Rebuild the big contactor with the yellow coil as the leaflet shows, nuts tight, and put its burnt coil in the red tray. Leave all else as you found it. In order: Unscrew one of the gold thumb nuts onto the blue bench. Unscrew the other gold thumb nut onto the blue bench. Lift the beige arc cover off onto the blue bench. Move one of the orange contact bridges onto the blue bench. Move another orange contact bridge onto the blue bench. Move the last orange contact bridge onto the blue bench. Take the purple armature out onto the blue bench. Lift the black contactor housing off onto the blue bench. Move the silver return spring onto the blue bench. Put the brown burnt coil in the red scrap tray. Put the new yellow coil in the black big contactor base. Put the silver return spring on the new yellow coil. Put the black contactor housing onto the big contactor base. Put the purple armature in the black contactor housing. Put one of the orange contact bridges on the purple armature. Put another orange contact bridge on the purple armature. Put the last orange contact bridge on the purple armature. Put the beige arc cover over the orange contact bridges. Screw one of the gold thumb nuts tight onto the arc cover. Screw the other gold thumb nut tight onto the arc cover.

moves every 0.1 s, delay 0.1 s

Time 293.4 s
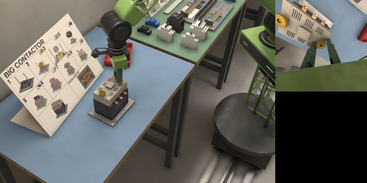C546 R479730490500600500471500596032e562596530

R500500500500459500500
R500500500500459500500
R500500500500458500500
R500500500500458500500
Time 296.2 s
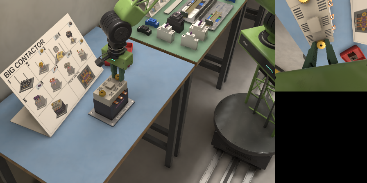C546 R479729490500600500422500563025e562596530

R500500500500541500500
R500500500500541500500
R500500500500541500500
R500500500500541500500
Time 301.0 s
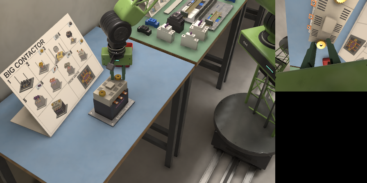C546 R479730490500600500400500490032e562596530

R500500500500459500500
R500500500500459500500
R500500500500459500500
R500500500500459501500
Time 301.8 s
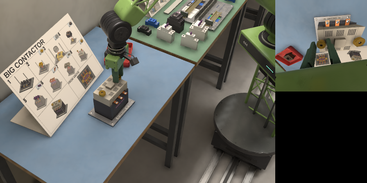C546 R479730490500600500466500406032e562596530

hold
R500500500500501500484
R500500500500511500500
R500500500500527500500
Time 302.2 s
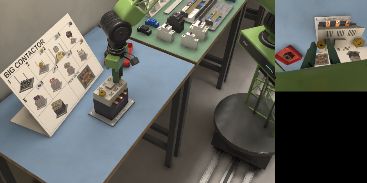C546 R479730490500600500464500407027e562596530

R500500500500538500500
R500500500500541500500
R500500500500541500500
R500500500500541500500
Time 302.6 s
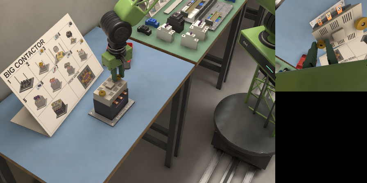C546 R479730490500600500421500439024e562596530

R500500500500542500500
R500500500500542500500
R500500500500541500500
R500500500500541500500
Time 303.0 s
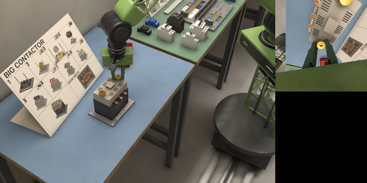C546 R479730490500600500400500497024e562596530

R500500500500541500500
R500500500500541500500
R500500500500541500500
R500500500499541500500
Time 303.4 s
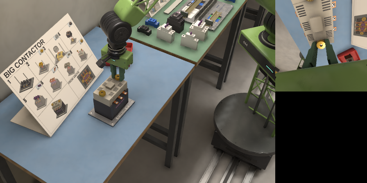C546 R479730490500600500416500555024e562596530

R500500500499542500500
R500500500500542500500
R500500500500541500500
R500500500500541500500
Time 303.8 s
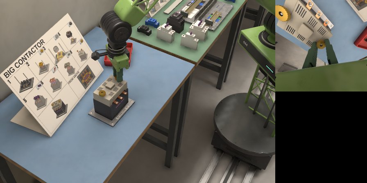C546 R479730490500600500464500593024e562596530

R500500500500541500500
R500500500500541500500
R500500500500541500500
R500500500500542500500
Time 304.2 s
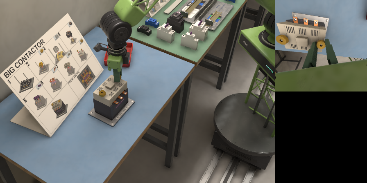C546 R479730490500600500524500597024e562596530

R500500500500542500500
R500500500499541500500
R500500500499541500500
R500500500500541500500
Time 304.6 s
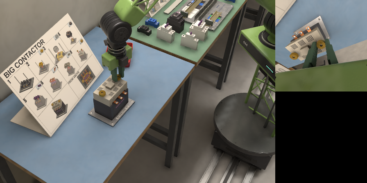C546 R479730490500600500576500565024e562596530

R500500500500541500500
R500500500500541500500
R500500500500541500500
R500500500500542500500
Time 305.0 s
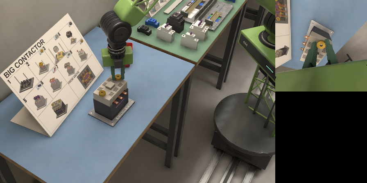C546 R479730490500600500600500509024e562596530

R500500500500542500500
R500500500500541500500
R500500500500541500500
R500500500500539500510
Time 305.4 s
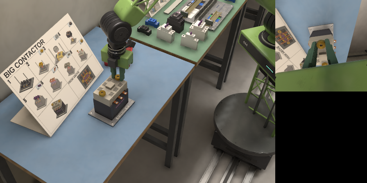C546 R479730490500600500586500450024e562596530

R500500500500514500507
R500500500500481500500
R500500500500463500500
R500500500500459500500
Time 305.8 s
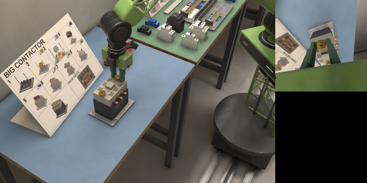C546 R479730490500600500585500447032e561596530

R500500500500458500500
R500500500500458500500
R500500500500459500500
R500500500500459500500
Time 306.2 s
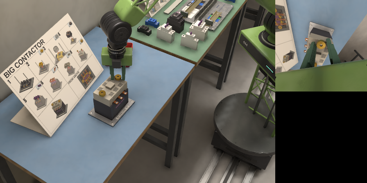C546 R479730490500600500600500506032e562596530

R500500500500459500500
R500500500500459500500
R500500500500459500500
R500500500500459500500
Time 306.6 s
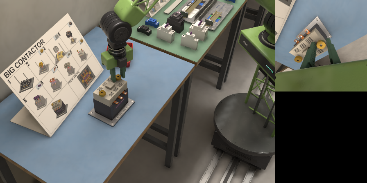C546 R479730490500600500578500563032e562596530

R500500500500459500500
R500500500500459500500
R500500500500458500500
R500500500500458500500
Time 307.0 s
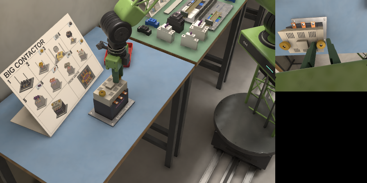C546 R479730490500600500528500596032e562596530

R500500500500459500500
R500500500500459500500
R500500500500459500500
R500500500500459500500
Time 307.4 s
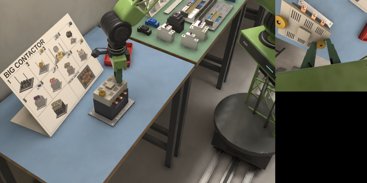C546 R479730490500600500466500594032e562596530

R500500500500459500500
R500500500500459500500
R500500500500459500500
R500500500500459500500
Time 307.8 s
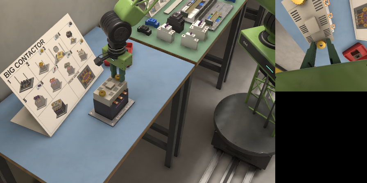C546 R479730490500600500418500558032e561596530

R500500500500459500500
R500500500500459500500
R500500500500458500500
R500500500500458501500
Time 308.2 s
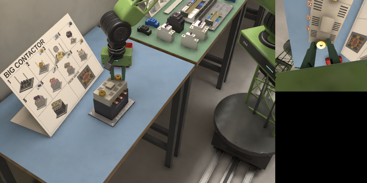C546 R479730490500600500400500500032e561596530

R500500500500459501500
R500500500500459500500
R500500500500459500500
R500500500500459500500
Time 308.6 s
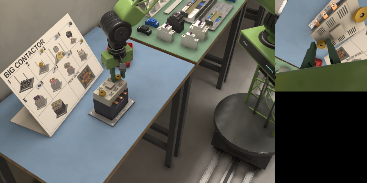C546 R479730490500600500419500442032e561596530

R500500500500459500500
R500500500500464500484
R500500500500493500500
R500500500500524500500
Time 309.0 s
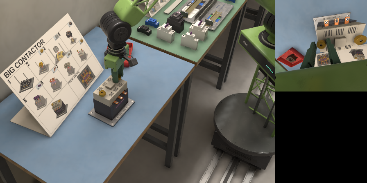C546 R479730490500600500459500409029e561596530

R500501500500539500500
R500500500500542500500
R500500500500542500500
R500500500500541500500
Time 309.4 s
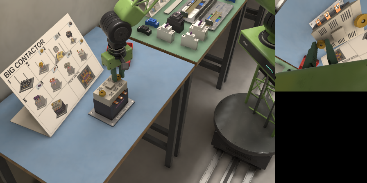C546 R479730490500600500417500444025e562596530

R500500500500541500500
R500500500500541500500
R500500500500541500500
R500500500500541500500
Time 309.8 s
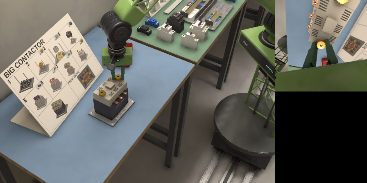C546 R479730490500600500400500502025e562596530

R500500500500542500500
R500500500500542500500
R500500500500541500500
R500500500500541500500
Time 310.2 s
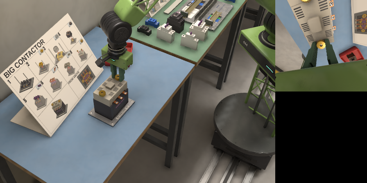C546 R479730490500600500420500560025e562596530

R500500500500541500500
R500500500500541500500
R500500500500541500500
R500500500500541500500
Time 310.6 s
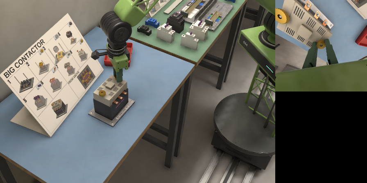C546 R479730490500600500469500595025e562596530

R500500500500542500500
R500500500499542500500
R500500500499541500500
R500500500500541500500
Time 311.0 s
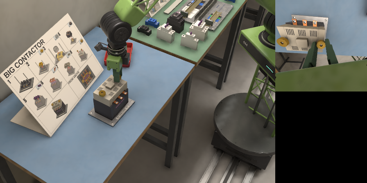C546 R479730490500600500531500595025e562596530

R500500500500541500500
R500500500499541500500
R500500500499541500500
R500500500500542500500
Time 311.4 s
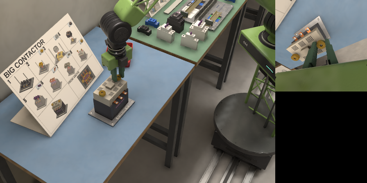C546 R479730490500600500580500560025e561596530

R500500500500542500500
R500500500500541500500
R500500500500541500500
R500500500500541500500
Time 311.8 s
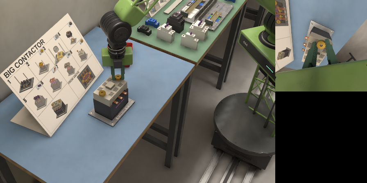C546 R479730490500600500600500503025e561596530

R500500500500542500500
R500500500500543500500
R500500500500542500500
R500500500500537500500
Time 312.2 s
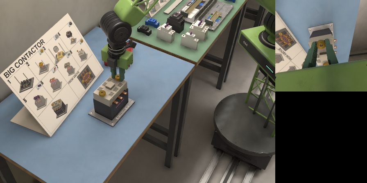C546 R479730490500600500584500445025e561596530

R500500500500522500500
R500500500500508500500
hold
hold
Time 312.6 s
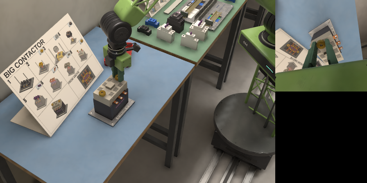C546 R479730490500600500566500425025e561596530

R500500500500500500510
hold
hold
hold
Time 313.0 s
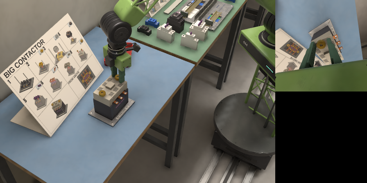C546 R479730490500600500566500425035e561596530

R500496500
R500486500
R502475501500500500535
R506464503
R511458506
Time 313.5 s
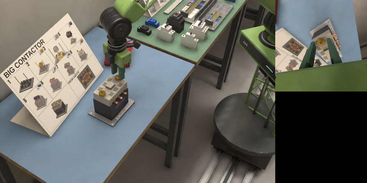C546 R479724490500600500566500425038e564594531

R518457509
R523461511
R525466512
R523473512
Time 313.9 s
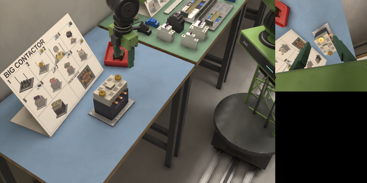C546 R487707493500600500566500425070e575583537

R518481509
R512489506
R505496503
R501499501
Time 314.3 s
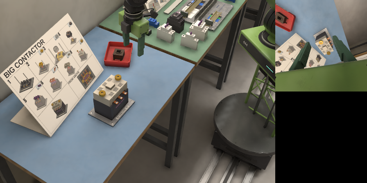C546 R495698497500600500566500425070e584576541

hold
hold
hold
hold
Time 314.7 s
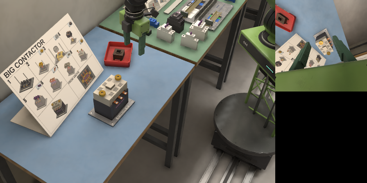C546 R495697497500600500566500425070e585576542

hold
hold
hold
hold
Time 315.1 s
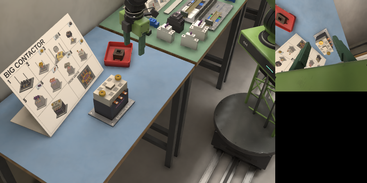C546 R495697497500600500566500425070e584576542

done
